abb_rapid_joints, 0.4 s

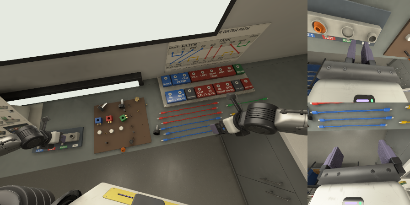R joints -46 138 19 135 84 -38 45, 370 -269 261, 6 5 -100, 52 -85 -1, 94. L joints 71 108 -126 123 58 -43 47, 147 527 91, 0 0 -100, 34 -94 0, 18. Torso joints 543. Base. Head 12 69. Camera 215 12 766, 36 8 -93, 21 -98 0
T_ROB_R: MoveAbsJ [-46.5,138.0,18.7,135.0,84.0,-38.1,45.4], vmax, fine, tool0;
T_ROB_R: g_MoveTo 94.0;
T_ROB_L: MoveAbsJ [70.6,107.9,-125.8,123.2,58.1,-42.8,47.5], vmax, fine, tool0;
T_ROB_L: g_MoveTo 18.2;
Set_torso [542.7];
Set_base [0.0,0.0,0.0];
Set_head [12.1,68.7];

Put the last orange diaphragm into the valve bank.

T_ROB_R: MoveAbsJ [-46.5,138.0,18.7,135.0,83.9,-38.1,45.4], vmax, fine, tool0;
T_ROB_L: MoveAbsJ [63.8,91.6,-124.6,136.3,37.8,-52.3,83.5], vmax, fine, tool0;
T_ROB_L: g_MoveTo 38.2;
Set_torso [543.7];
